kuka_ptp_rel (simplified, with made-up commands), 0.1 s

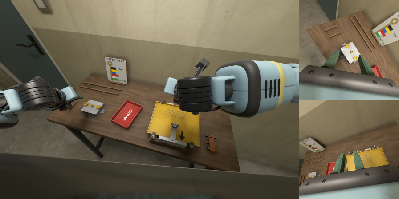R joints 105 29 -93 129 -139 95 -67, 461 -78 1101, 76 0 -65, -16 -97 -19, 26. L joints 77 77 -77 130 41 -74 -84, 448 383 1007, 59 19 -79, 52 -83 19, 60. Torso joints 499. Base. Camera 116 6 1421, 66 5 -75, 7 -100 0

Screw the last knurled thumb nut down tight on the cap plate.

L: PTP_REL {A1 -0.21, A2 0.00, A3 -0.14, A4 0.32, A5 -0.92, A6 -0.11, A7 0.37}
